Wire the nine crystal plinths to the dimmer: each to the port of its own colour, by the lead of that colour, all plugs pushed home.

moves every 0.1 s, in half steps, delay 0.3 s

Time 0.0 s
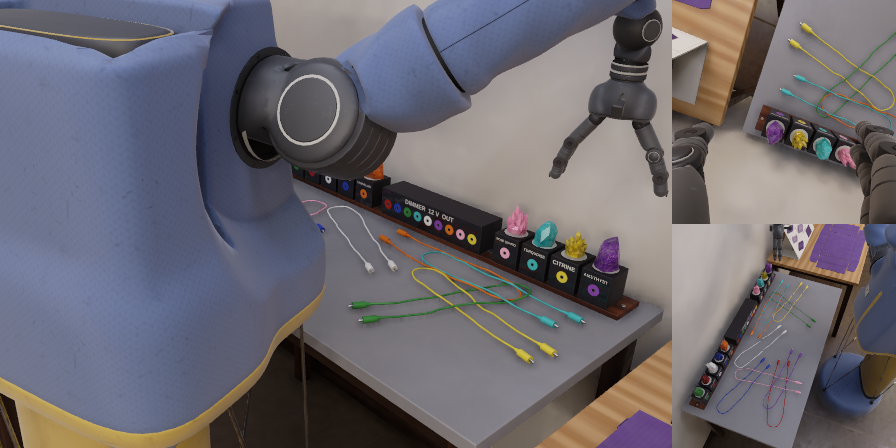C524 R623602548500600499414500551152t500408677i515590678m485590678e612476446

R497496499
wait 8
R492498498t500501500i500499500m500499500
R475498491t500509500i500491500m500491500
R455496484t500512500i500488500m500488500
R434494474t500511499i500489499m500489499
R419496469t500508499i500490499m500490499
R409498467t500506500i500489500m500489500
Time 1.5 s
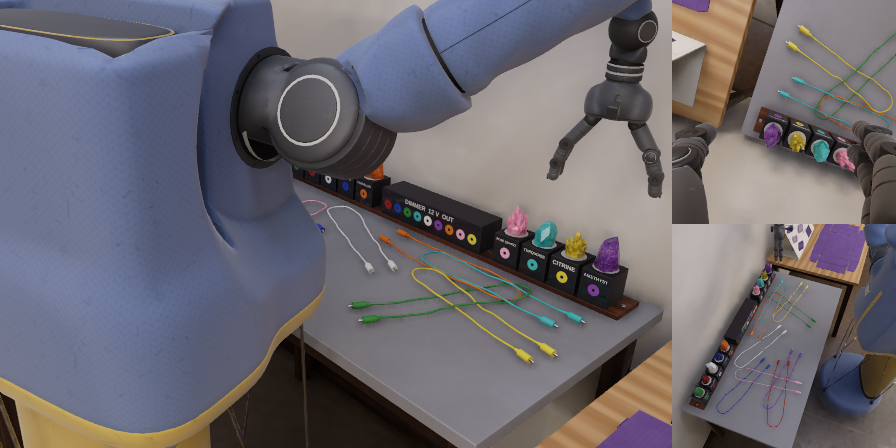C524 R619602546500600499414500551142t500417677i515581679m485581679e611476444

R408498468t500506500i500488500m500488500
R416496470t500506500i500488500m500488500
R427496474t500507500i500488500m500488500
R438498477t500508500i500488500m500488500
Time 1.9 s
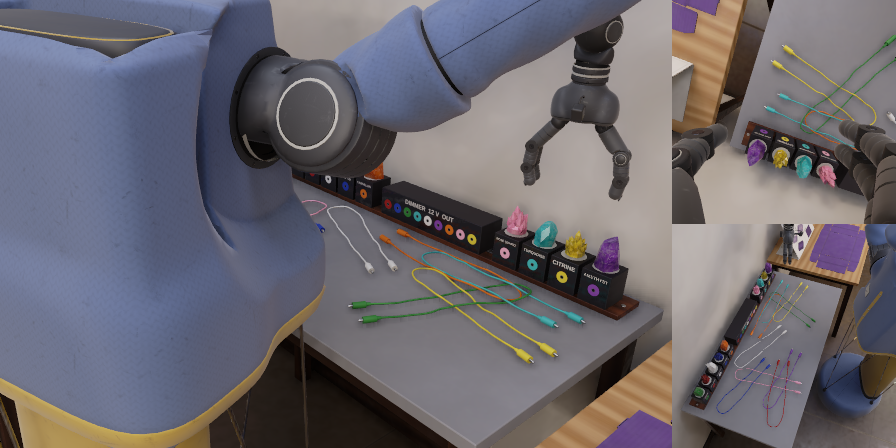C524 R603602540501600500414501551122t500425677i515569678m485569678e610475439

R451498481t500509500i500488500m500488500
R472498490t500509500i500488497m500488497
Rt500509500i500488491m500488491
Rt500510500i500487485m500487485
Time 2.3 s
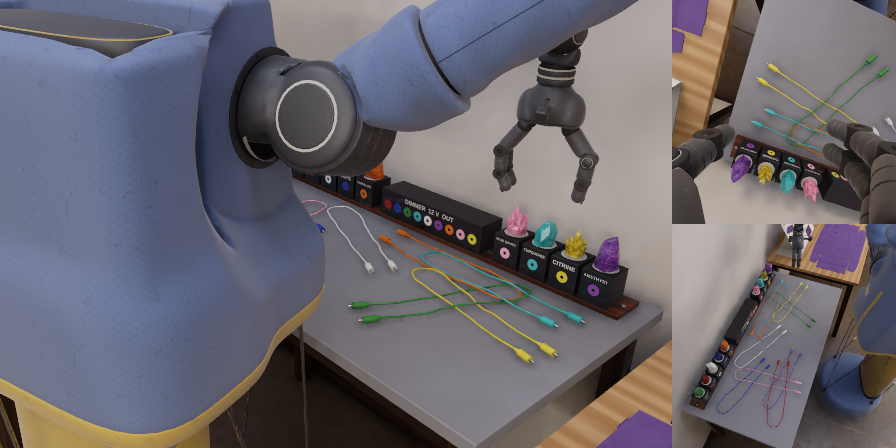C524 R588602534501600500414501551098t500434677i515554678m485554678e608474436

Rt500510500i500488486m500488486
Rt500511494i500489491m500489491
Rt500512489i500490497m500490497
R495494498t500512484i500489499m500489499
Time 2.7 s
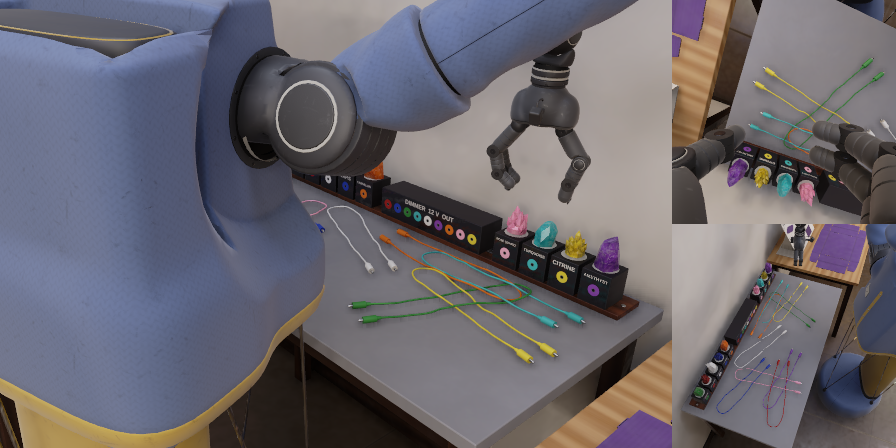C524 R586602534500600499414500551068t500446677i515537666m485537666e608474436

R493494499t500512488i500495500m500495500
Rt500509493i500495500m500495500
Rt500507498i500496500m500496500
Rt500505500
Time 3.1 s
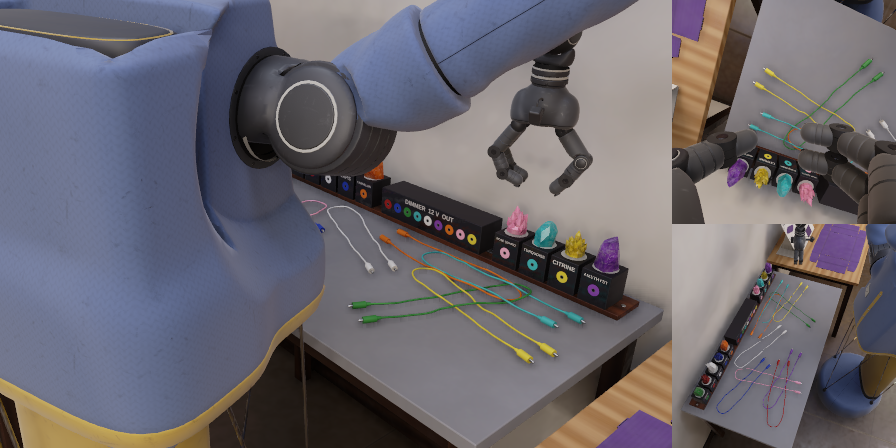C524 R585602534500600499414500551036t500464661i515523660m485523660e608474436

R497496499t500505500
Rt500507500
hold
R496498500t500501500
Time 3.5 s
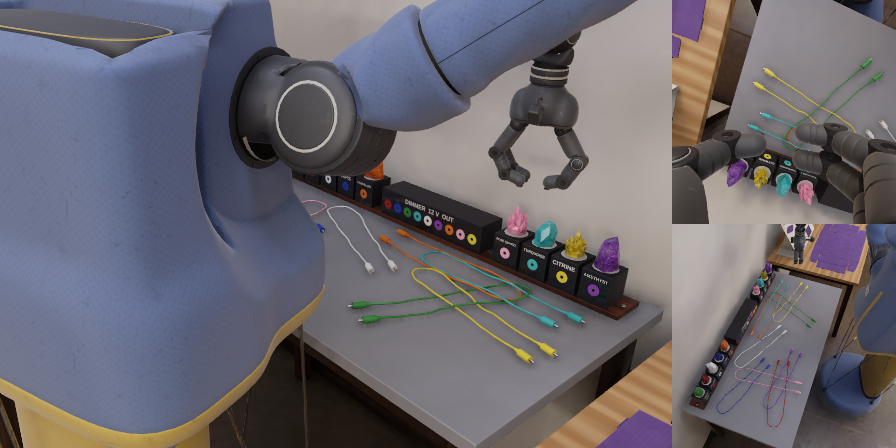C524 R585602534500600499414500551025t500472659i515520660m485520660e608474436

Rt500503498i500497499m500497499e511506499
R497498499t500500499i500499500m500499500e514502501
Rt500502500i500501500m500501500e513496502
Ri500501500m500501500e511494503
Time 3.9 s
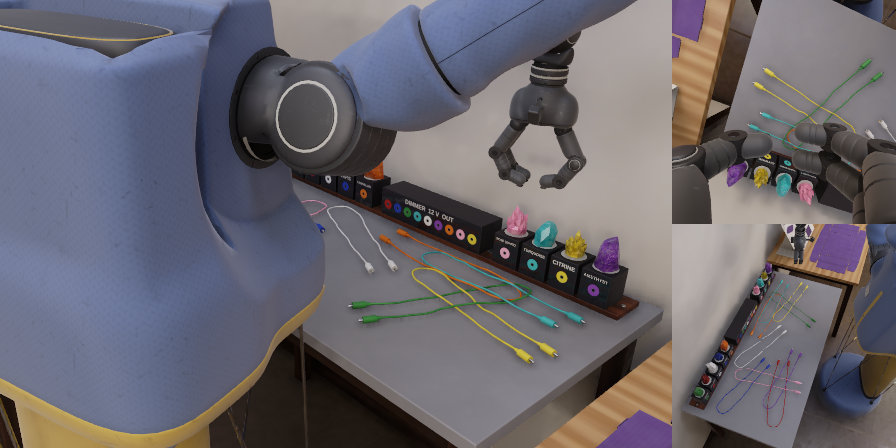C524 R585602534500600499414500551020t500477659i515519660m485519660e608474436

Ri500501500m500501500e512494505
Re515492506
R497500499e515490506
Re515490508
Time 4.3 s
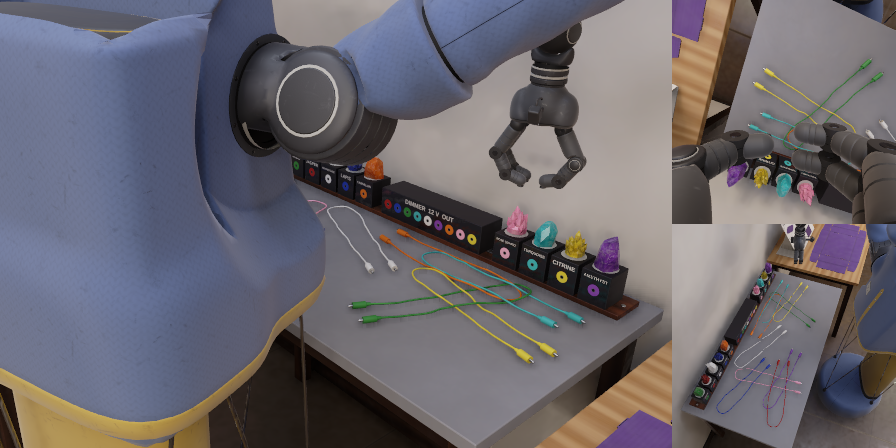C524 R585602534500600499414500551018t500479658i515519660m485519660e610472437

Re516488509
Re516486509
Re517486511
Re517486511
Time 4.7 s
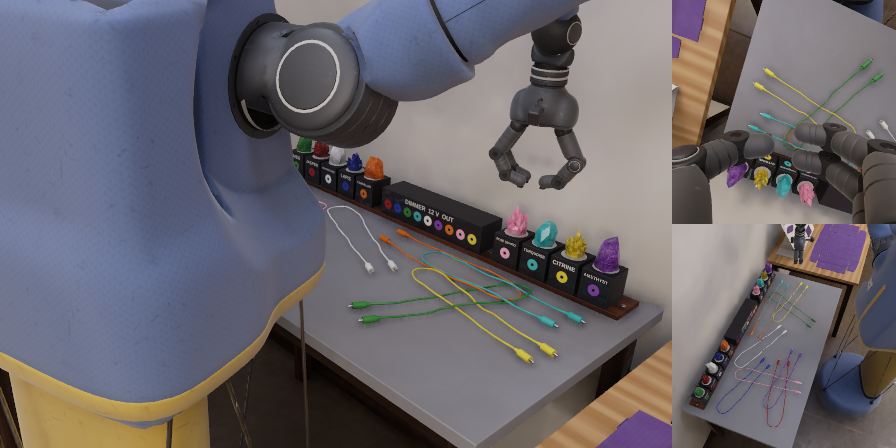C524 R585602534500600499414500551018t500479658i515519660m485519660e612468440

Re517486511
Re517486511
Re517484514
Re517486514
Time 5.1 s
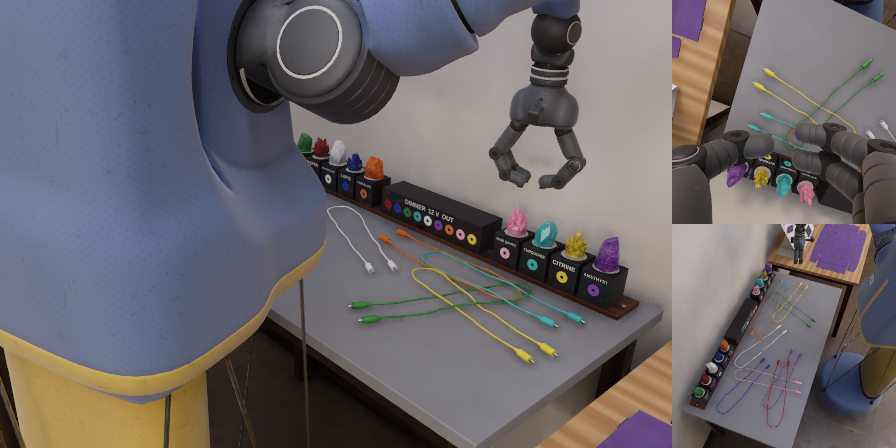C524 R585602534500600499414500551018t500479658i515519660m485519660e615463444

Re516486512
Re516486512
Re516488512
Re516488512
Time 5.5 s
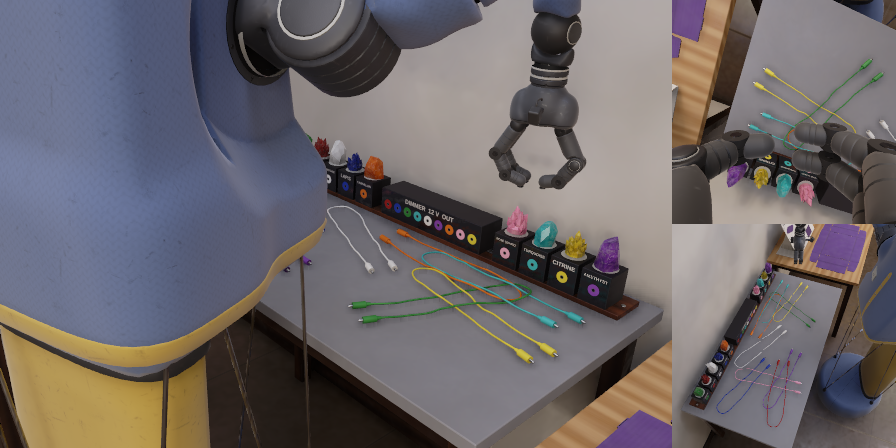C524 R585602534500600499414500551018t500479658i515519660m485519660e618458449

Re516488512
Re514486513
Re514486513
Re514488513
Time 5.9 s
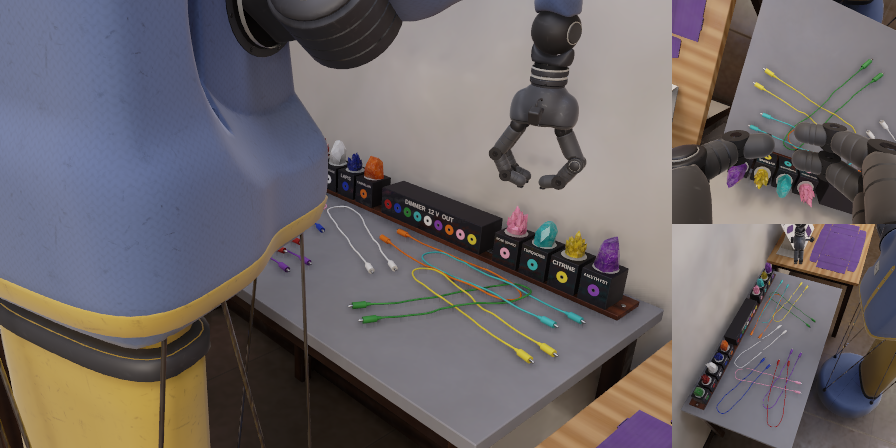C524 R586602534500600499414500551018t500479658i515519660m485519660e621453453

Re514488513
Re514488513
Re514490513
Re514488513
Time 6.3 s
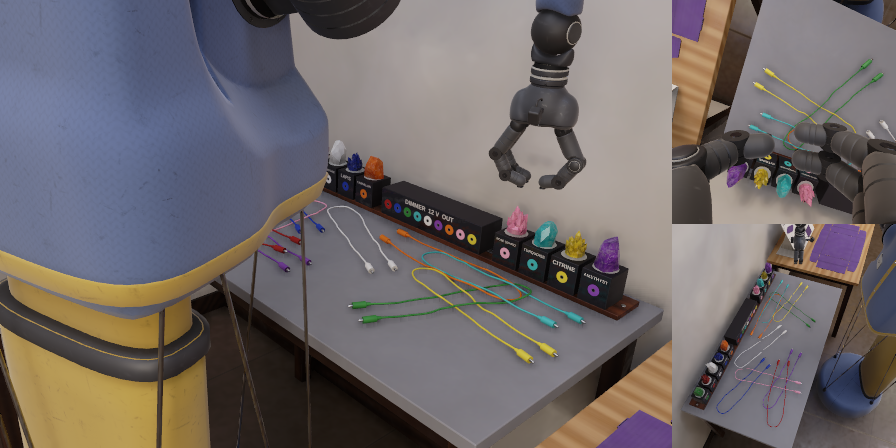C524 R585602534500600499414500551018t500479658i515519660m485519660e623449458

Re512490509
Re510494506
Re508496502
Re505496502
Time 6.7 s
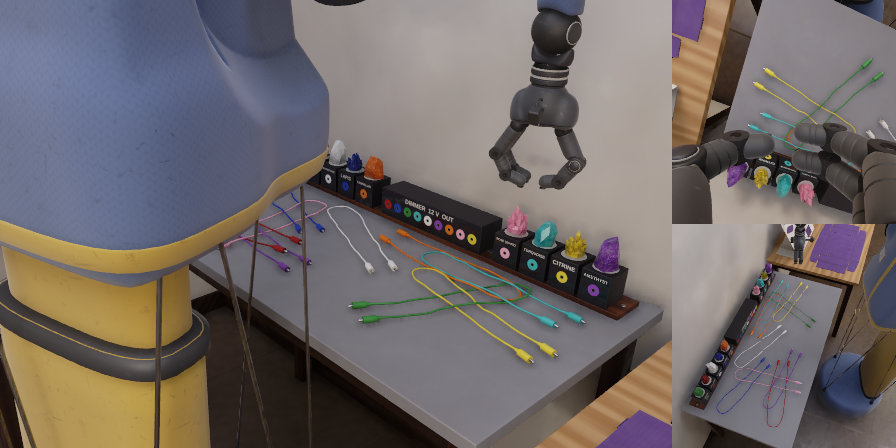C524 R585602534500600499414500551018t500479658i515519660m485519660e626445463

R497494499e504498500
Re505500497
hold
hold
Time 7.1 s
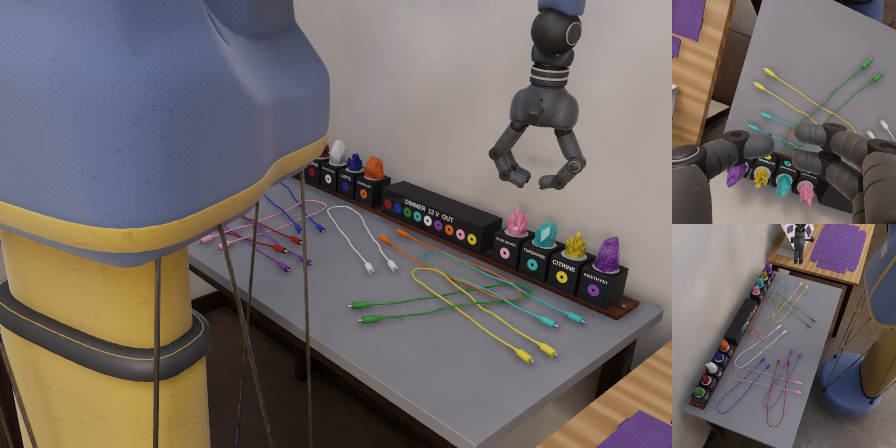C524 R585602534500600499414500551018t500479658i515519660m485519660e627442466

Re503502496
hold
hold
hold
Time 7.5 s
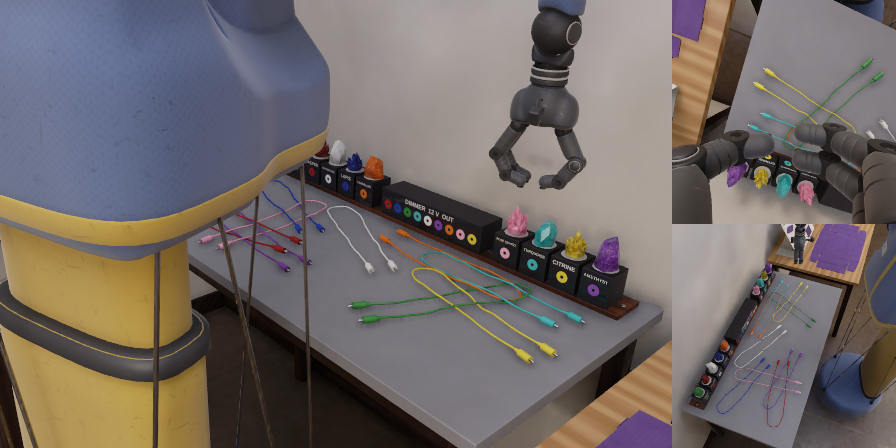C524 R585602534500600499414500551018t500479658i515519660m485519660e628442467

hold
B501501501
B504509508
B509523520
B514536532
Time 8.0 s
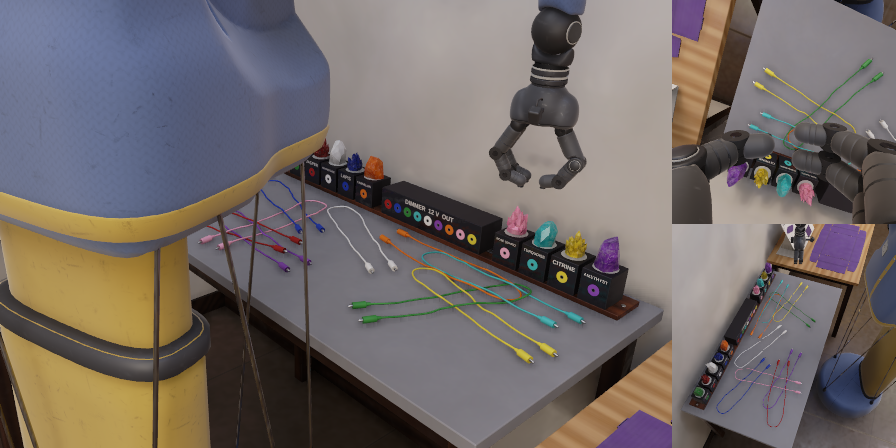C524 R585602534500600499414500551018t500479658i515519660m485519660e628441468

B517545540
B518548543
B518547542
B515538534
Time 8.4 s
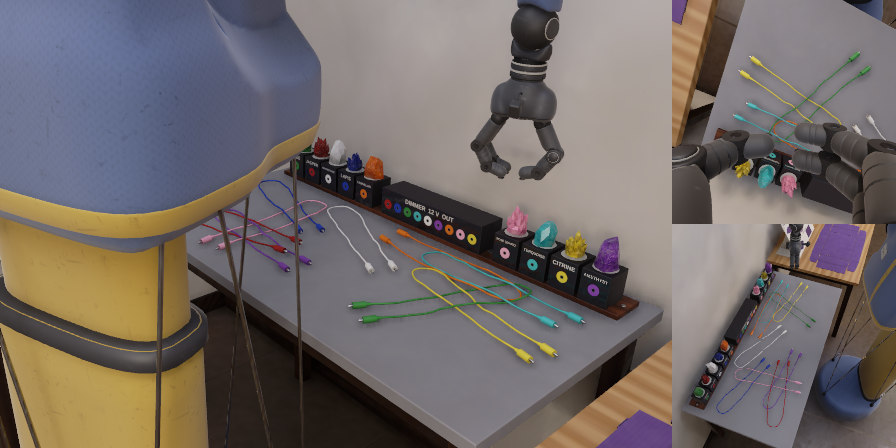C524 R576602549499600500411499546018t500479658i515519660m485519660e621441488

B511525523
B505511511
hold
hold
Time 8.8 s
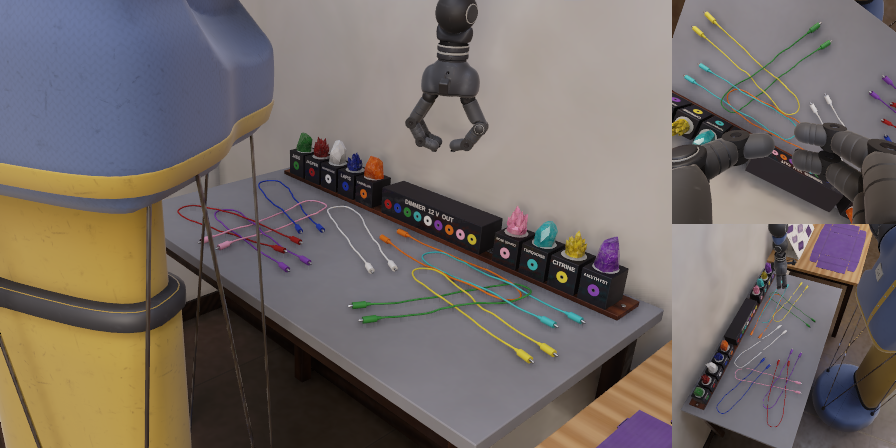C524 R550601586500600499406501534018t500479658i515519660m485519660e604442527

hold
hold
hold
hold
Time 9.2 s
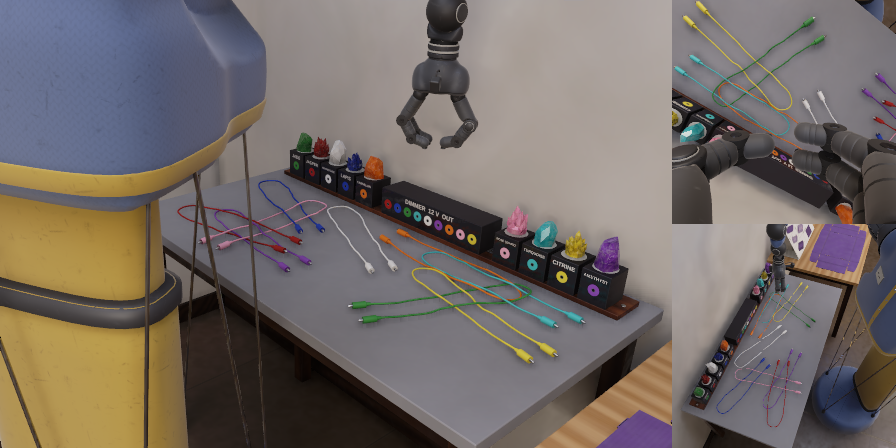C524 R550602586500600500406500533018t500479658i515519660m485519660e604442529

hold
hold
hold
hold
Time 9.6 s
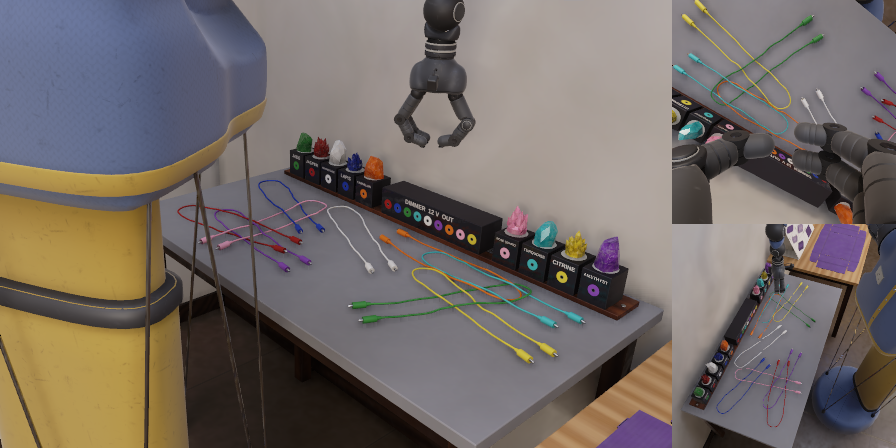C524 R548601588500600499406500533018t500479658i515519660m485519660e603441531

hold
R497496499
R501496497
R503496496
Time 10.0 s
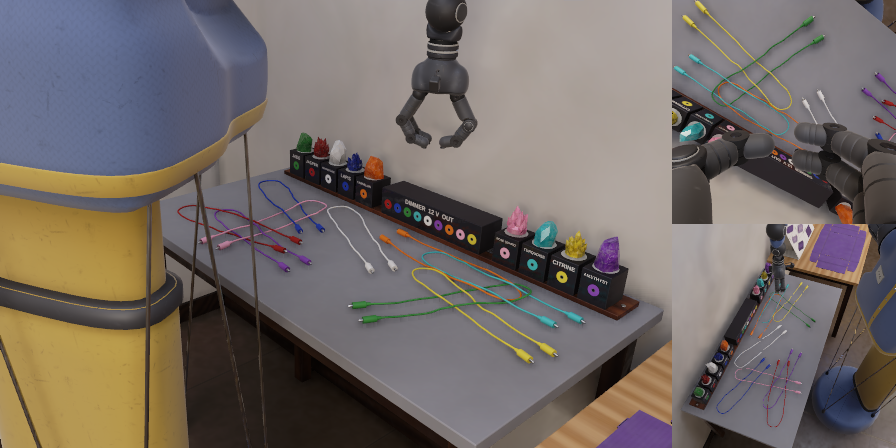C524 R549602587500600499406500533018t500479658i515519660m485519660e603441530

R504496495502502499500
R507494496
R509494495499502498500
R511494494499502498500
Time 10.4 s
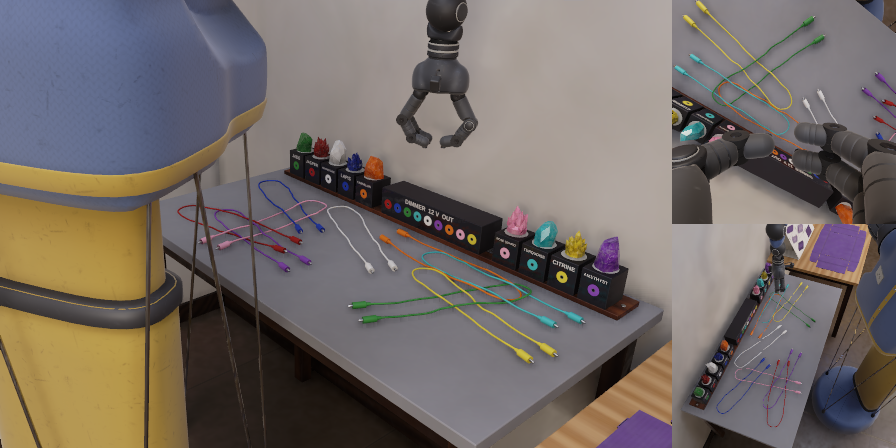C524 R549601587500600499406500533018t500479658i515519660m485519660e604441529

R512494493501502497500e504500482
R513494491501502497500e505498479
R514494492502504499500e505500475
R516494491502504499500
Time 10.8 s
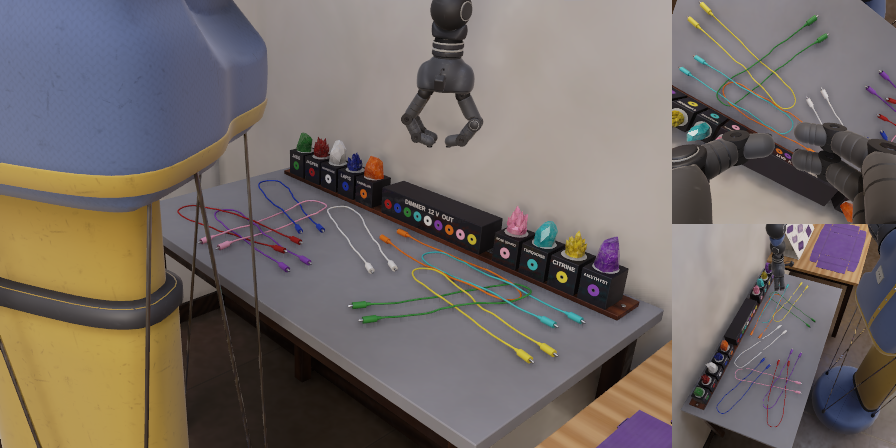C524 R552601586501600500406501535018t500479658i515519660m485519660e604441526

R518494488501502497500
R519492490501504497500
R519492490
R520492487501504497500e504500470
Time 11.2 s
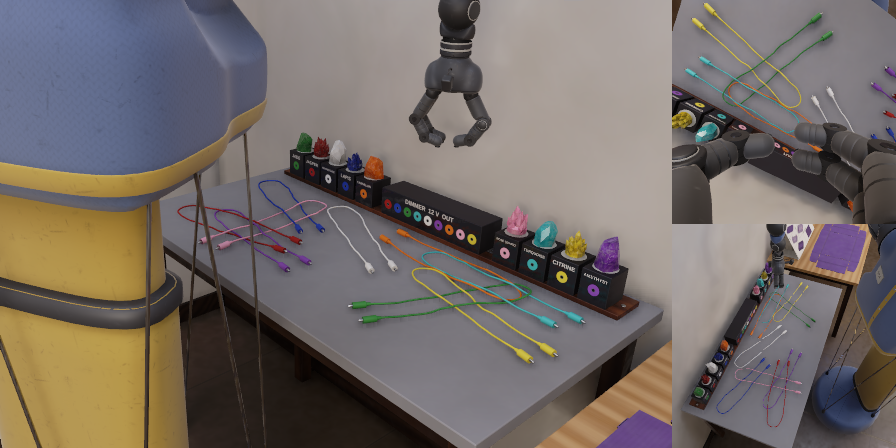C524 R556600584502600501407501537018t500479658i515519660m485519660e605440522

R520492487501504497500e503498471
R522494486501504497500e505504468
R522494486501506497500e507506462
R523494483501506497500e507506462
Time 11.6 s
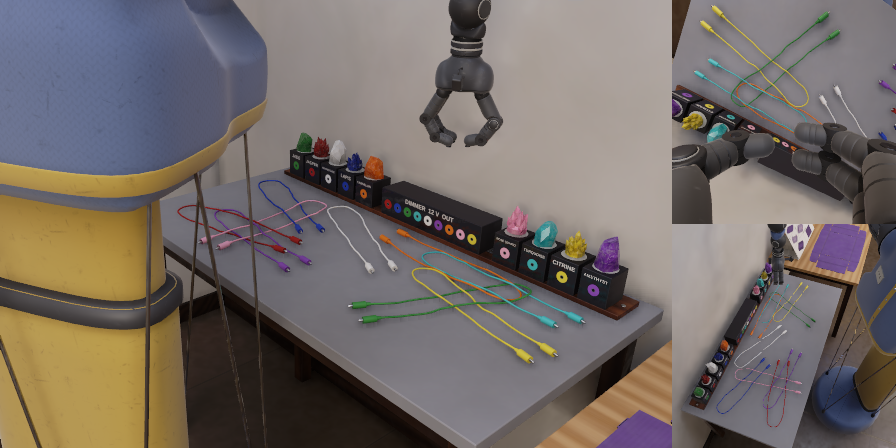C524 R561599582503600501408502539018t500479658i515519660m485519660e606440515

R523494483502504499500e504508461
R523496483502504499500
R524496482501506497500
R524496480501506497500
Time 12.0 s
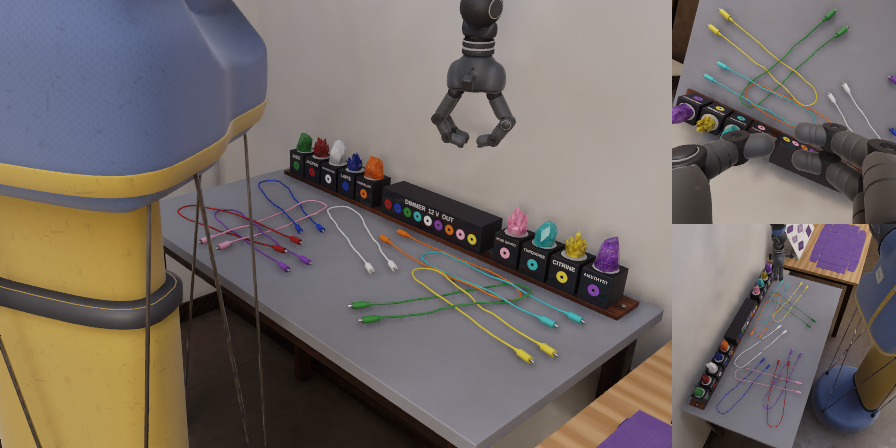C524 R567598579504600502410503543018t500479658i515519660m485519660e606440508

R521498480502506499500e504514457
R519498481502506499500
R518500479502506499500
R518502479500504500500
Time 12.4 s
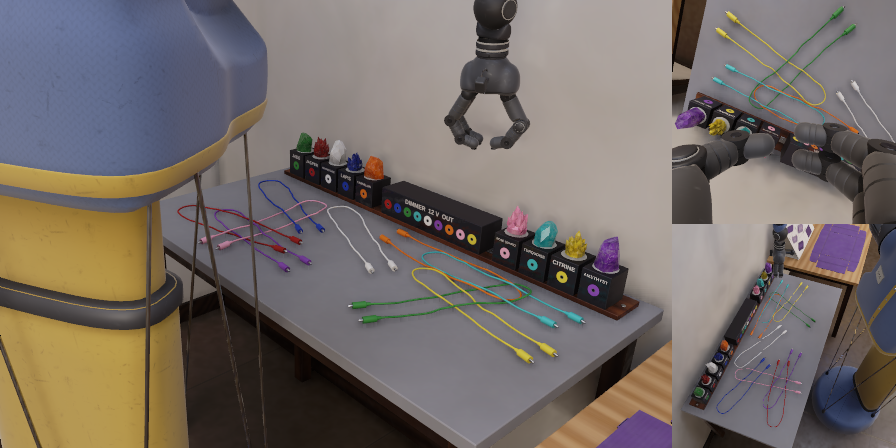C524 R573598575505600503412503546018t500479658i515519660m485519660e607442499

R515502478501504502500
R514504479503506501500
R512506480
R510506481500504500500
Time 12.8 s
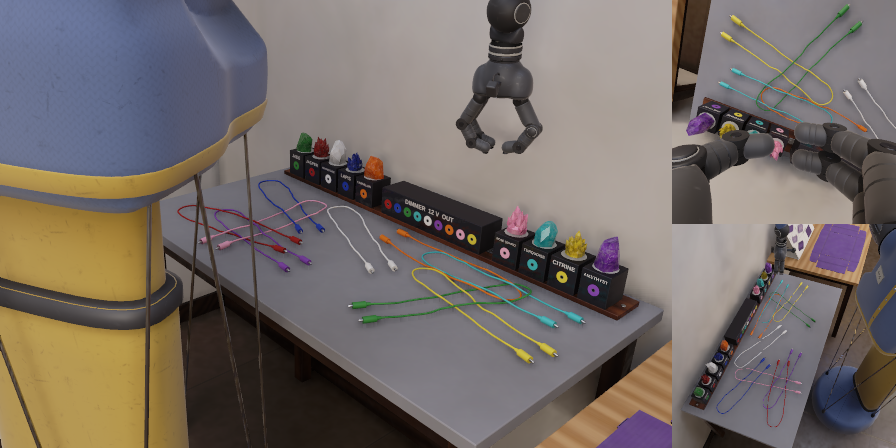C524 R578599571505600504413502550018t500479658i515519660m485519660e608445490

R508508482501506502500e505532459
R506512481502504504500e505538450
R506514481502504504500e503538455
R502514483501504502500e504540461
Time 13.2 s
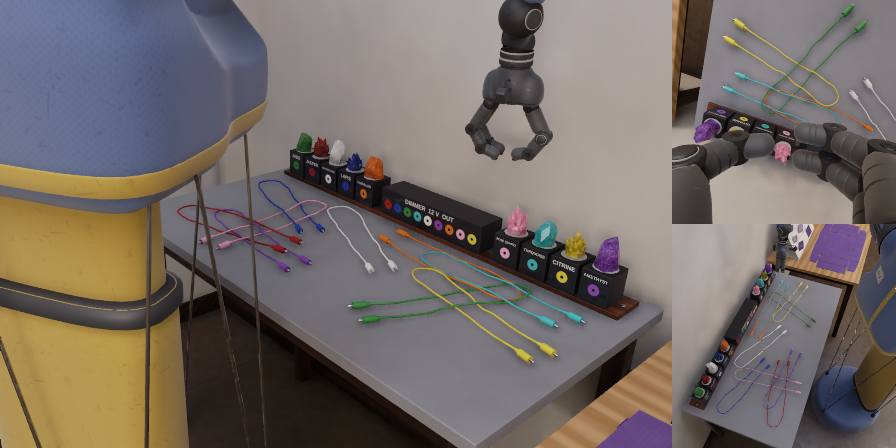C524 R581600567504600505415500553018t500479658i515519660m485519660e608449482

R499514485501502502500e503540464
R495516487502502504500e502540465
R492518489502502504500e503542467
R490520490502502504500e502544474
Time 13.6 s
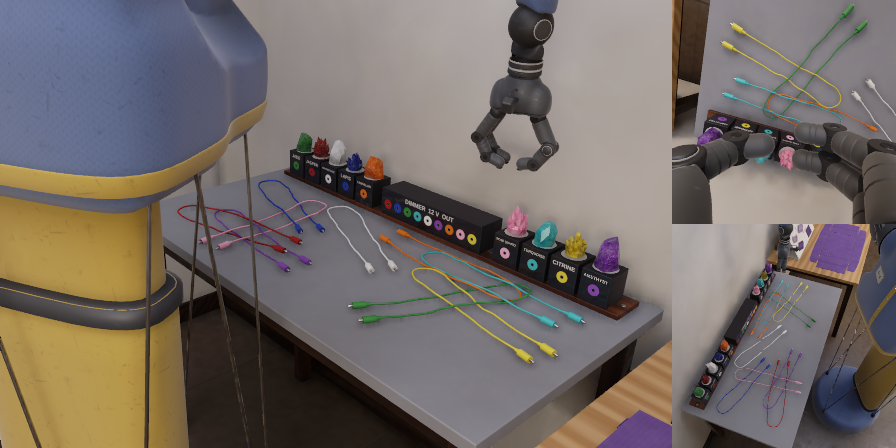C524 R583604562501600507417497556018t500479658i515519660m485519660e609459470

R488522491500502504500e503546471
R485522494501500506500e501546477
R483522498503500505500e500544479
R479524500503500505500e500548484
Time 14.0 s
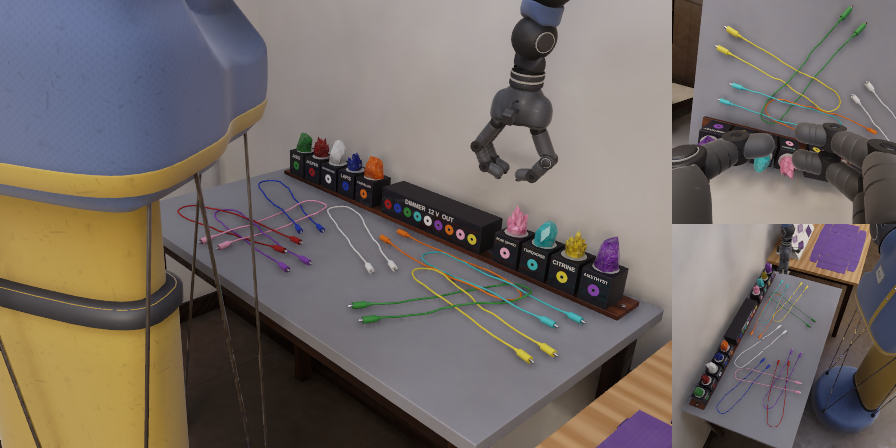C524 R582609560497600508418493557018t500479658i515519660m485519660e610468464

R479524502503498505500e501548488
R475526504501498506500e502546487
R472526506501498506500e502550495
R469524510503496505500e501548497
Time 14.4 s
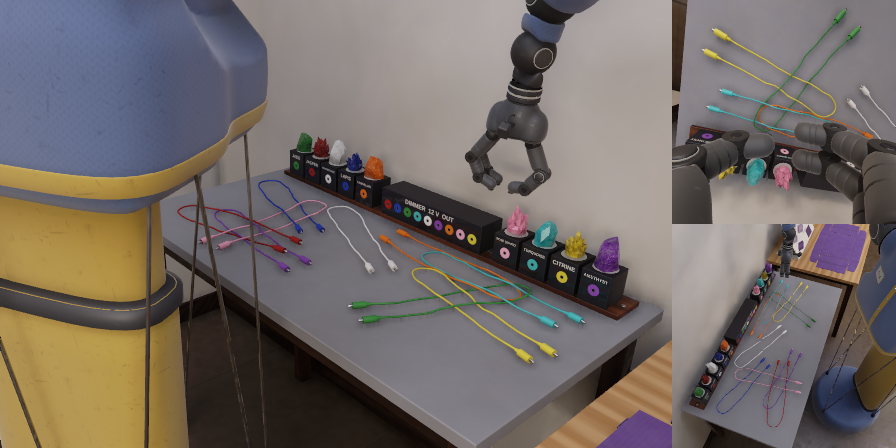C524 R579614560493599510419489557018t500479658i515519660m485519660e610476461

R468524513503494505500
R466522514503494505500
R463524515501494506500
R462522518501494506500
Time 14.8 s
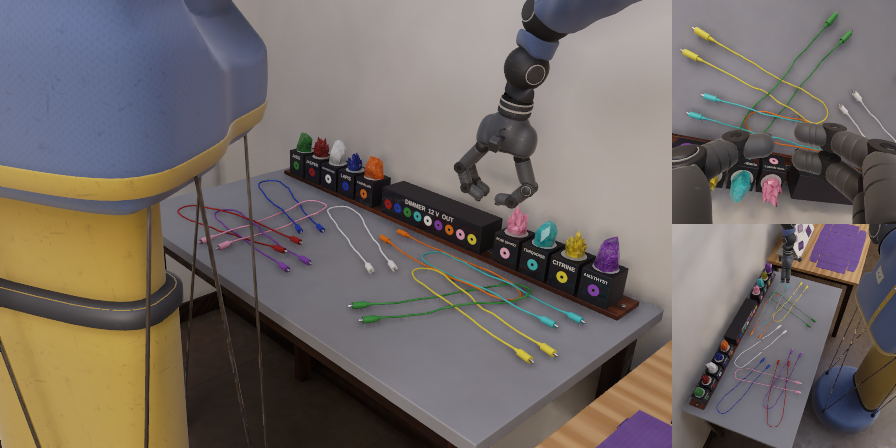C524 R572621562488599511418483554018t500479658i515519660m485519660e610491459

R461522521503494505500e501542515
R460522524503492505500e502536521
R454522529504490507500
R447524533504488507500
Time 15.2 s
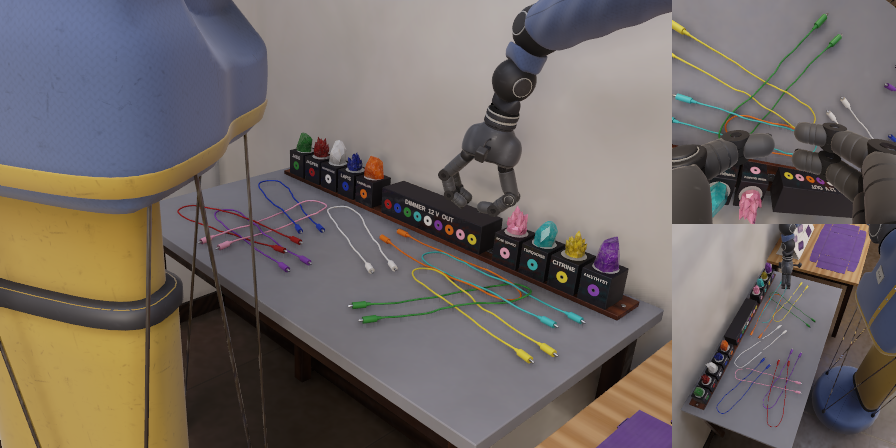C524 R565627566482598512416479550018t500479658i515519660m485519660e611502461

R453520527503490505500e501542527
R457516526502490504500e503530530
R457512530502488504500e502534533
R457512530502488504500e501534536
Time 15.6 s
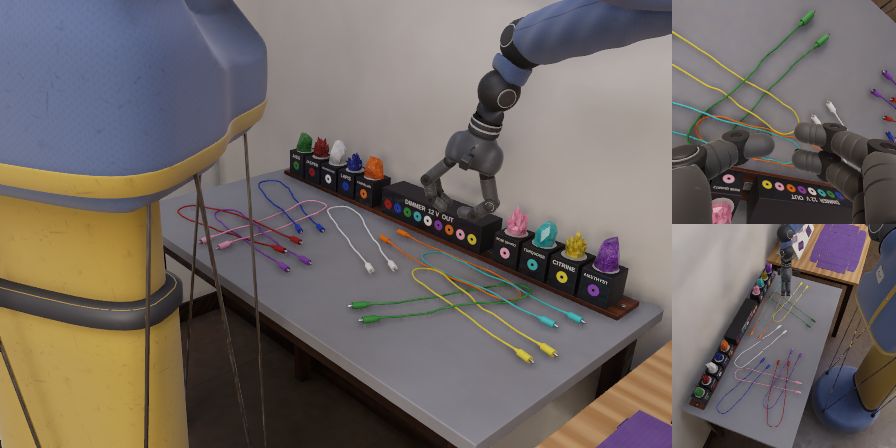C524 R556632572477597512414474544018t500479658i515519660m485519660e611512468

R455512531502488504500e501532536
R455508531504488503500e500526538
R457506530504486503500e500522538
R457506530501486502500e501522545
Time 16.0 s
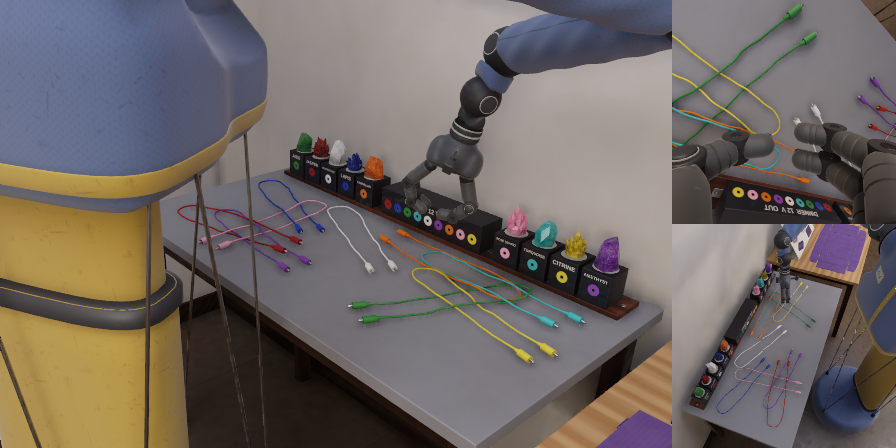C524 R547636578473596512411471536018t500479658i515519660m485519660e611520477

R457504530501486502500e501520547
R460504531503486501500e500516546
R462502530503486501500e500512546
R463500529502486499500e499512548
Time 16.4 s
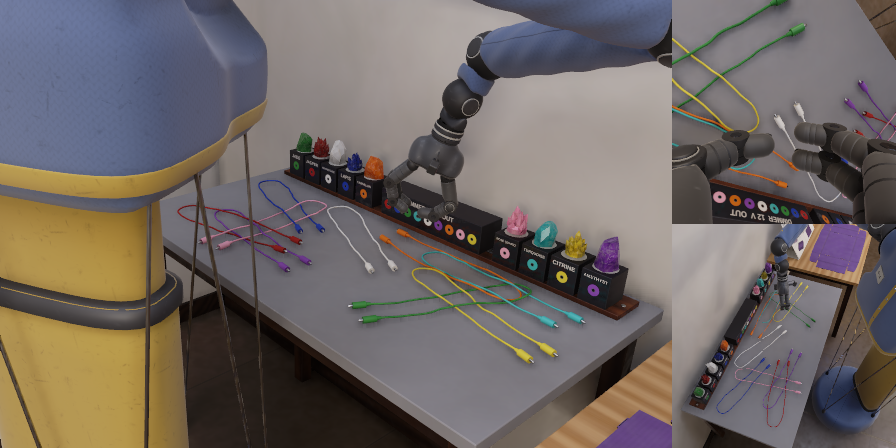C524 R539638584470595511409469527018t500479658i515519660m485519660e611525485

R463500529502486499500e499510548
R465500528504486498500e498506547
R467498527503484496500e497506549
R470496525501484497500e497502549
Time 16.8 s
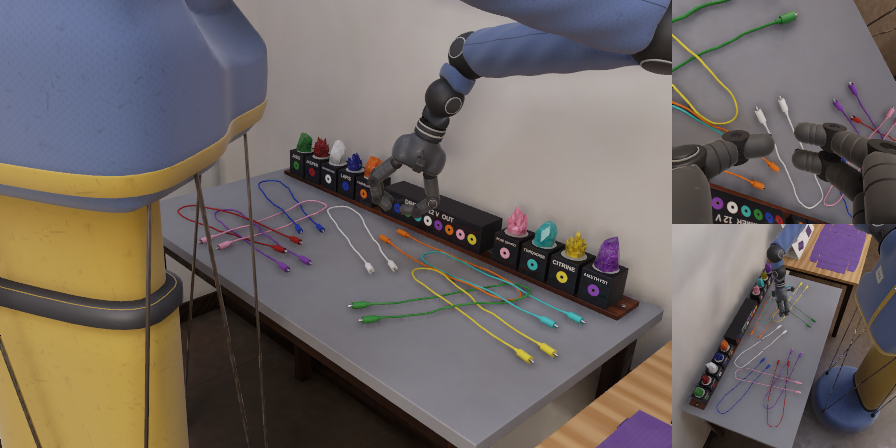C524 R531639591469595509407468516018t500479658i515519660m485519660e611528496

R472494524501486497500e497498549
R472494524503486496500e497494549
R475496525503486496500e497492549
R478494523502486495500e497488549
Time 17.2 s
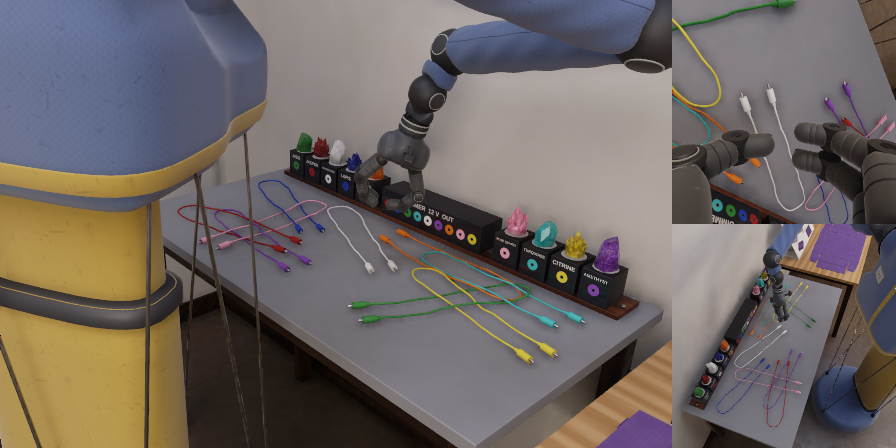C524 R524639597470595506405469505018t500479658i515519660m485519660e610530508

R480492522502486495500e494490549
R482492521502486495500e495486546
R484494520502486495500e493486547
R485492519502486495500e492486545
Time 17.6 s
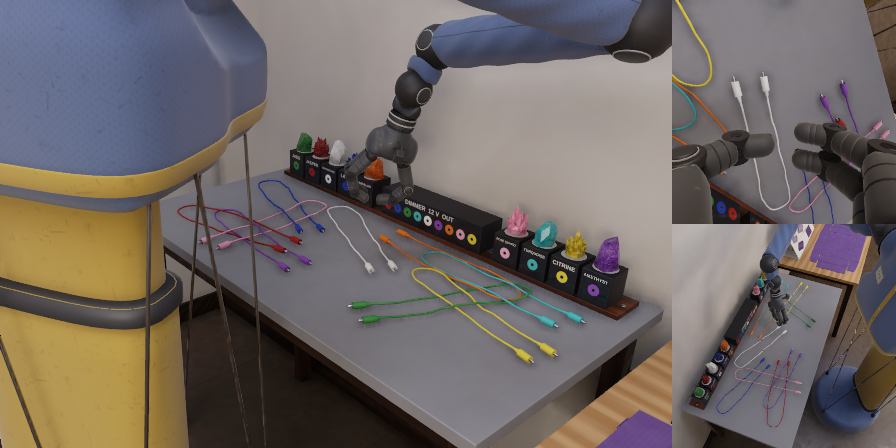C524 R519639603472596505404472494018t500479658i515519660m485519660e609528520

R486492517499486494500e494484544
R491490516501488493500e494482540
R492490518501488493500e497480536
R492490515501488493500e493482538
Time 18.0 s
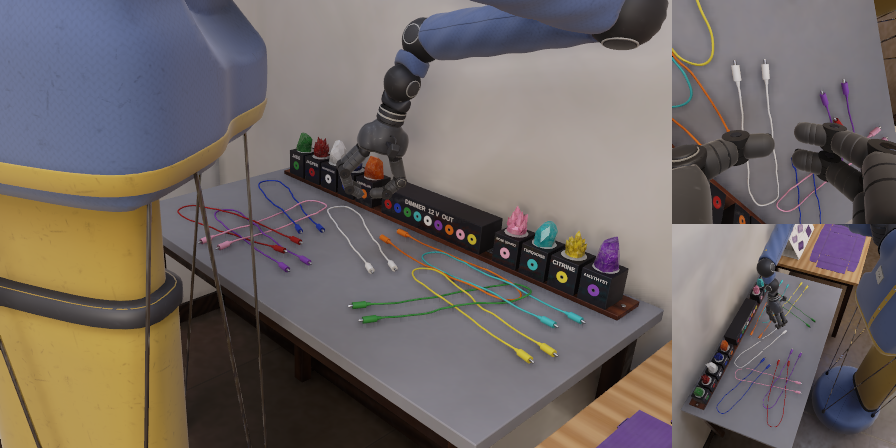C524 R516637608476597503405477482018t500479658i515519660m485519660e608524533

R494490515501490493500e494480535
R497490515501490493500e495478532
R497490515501490493500e493478533
R497490515501490493500e491478534
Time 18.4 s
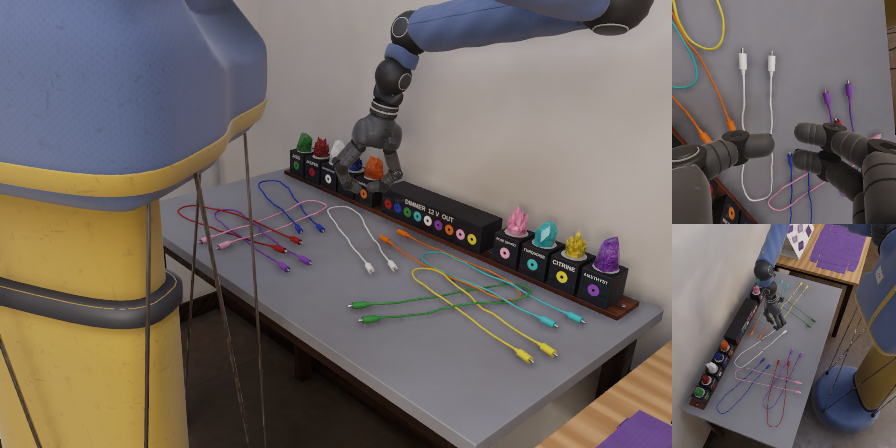C524 R515636612480598501406481473018t500479658i515519660m485519660e606520542

R500490513501490493500e493478529
R502490512501490493500e494478526
R501490511501492493500e496476522
R501490511501492493500e494478523
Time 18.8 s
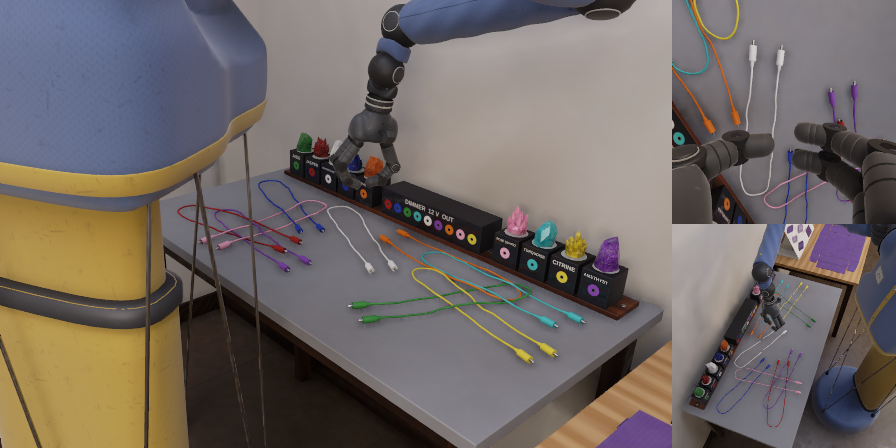C524 R515635615485599500407486466018t500479658i515519660m485519660e604516549

R501490511501492493500e494482522
R502490508499492494500e494484519
R503490510500494496500e495480516
R502492508502494495500e493482517
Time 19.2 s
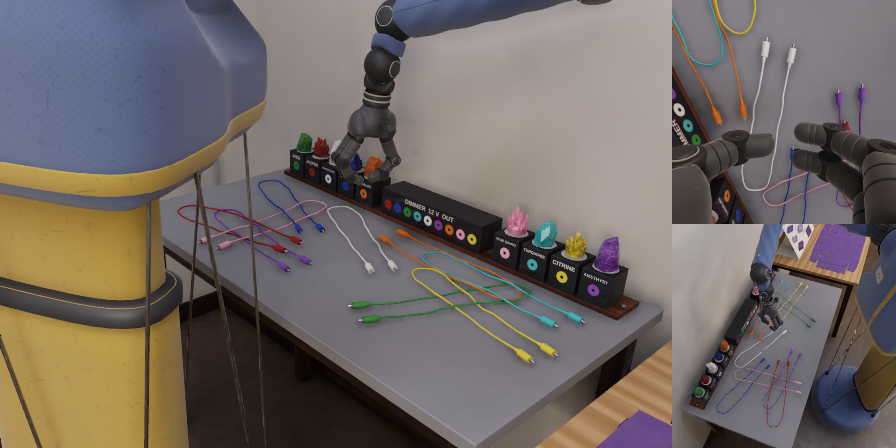C524 R516633618490599500409491460018t500479658i515519660m485519660e603511555

R502490508502494495500e494484515
R503490505500496496500e495486512
R503492505500496496500e495488512
R503492505500496496500e498490508
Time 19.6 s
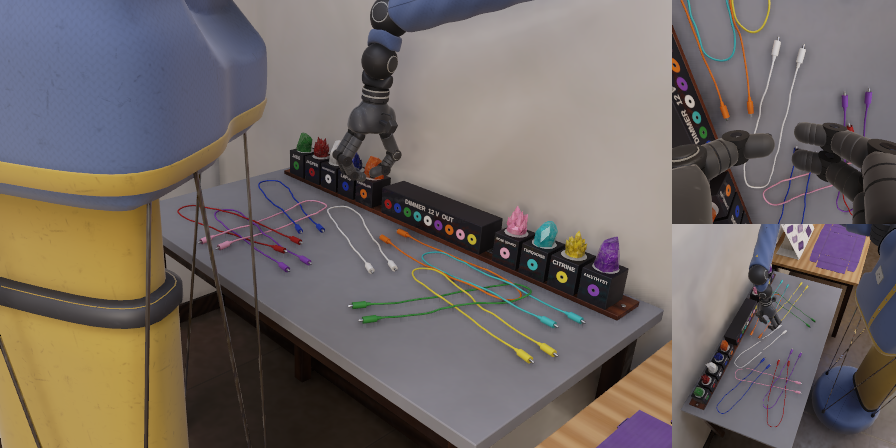C524 R517632620494600500411494455018t500479658i515519660m485519660e601507560

R503492505500496496500e496492509
R500494504500496496500e498492508
R499494503e497494506
R501492502501498497500e499490503
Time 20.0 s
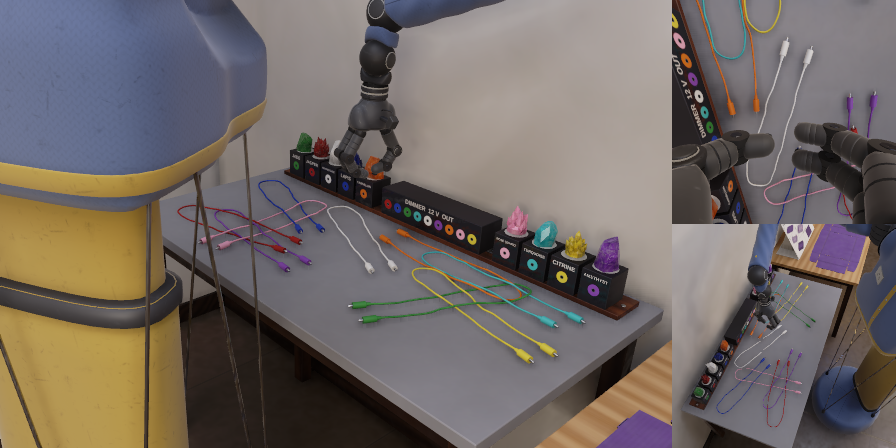C524 R519630622497600500412497452018t500479658i515519660m485519660e600503563

R501494502
hold
R500498500499500498500
hold
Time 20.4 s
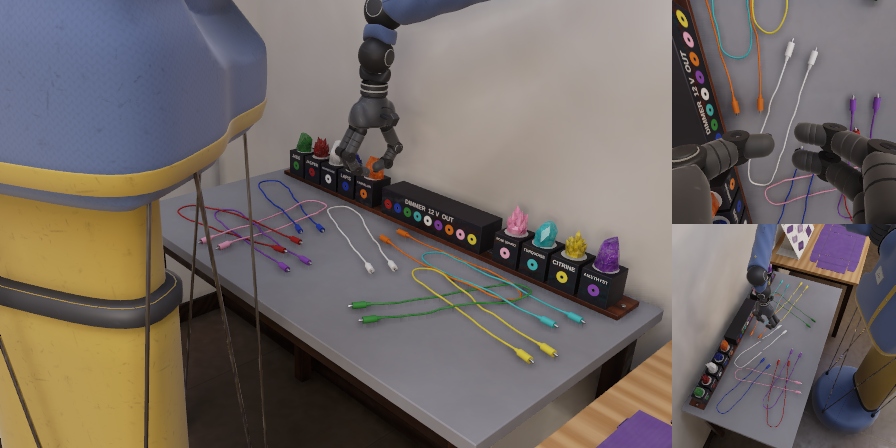C524 R520629623499600500413499450018t500479658i515519660m485519660e599502565

R497496499
hold
hold
hold
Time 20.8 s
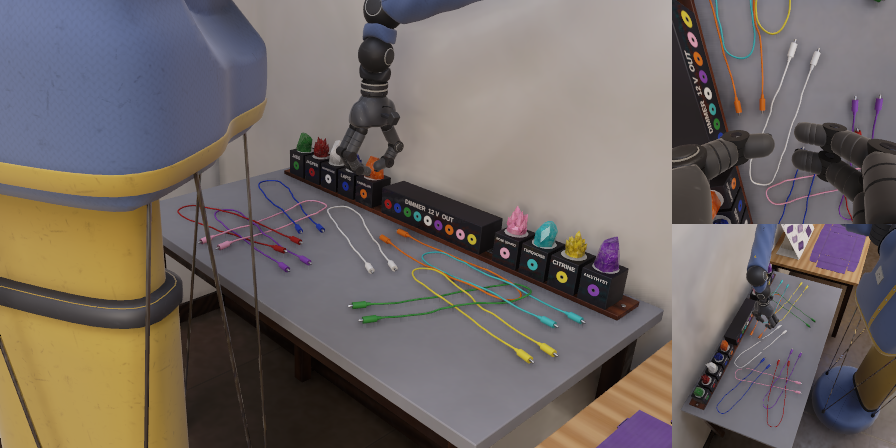C524 R520629623500600500413500450018t500479658i515519660m485519660e599501566

R505512504
R511528512
R518544517
R523558522
R524574523e495534503
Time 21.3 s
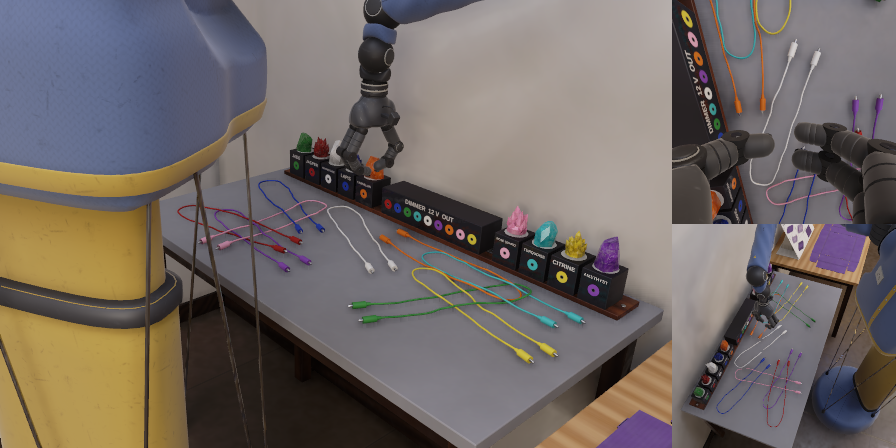C524 R521631624500600499413500450018t500479658i515519660m485519660e599503566

R524584523
R517582518
R513576511
R506562506504498500500
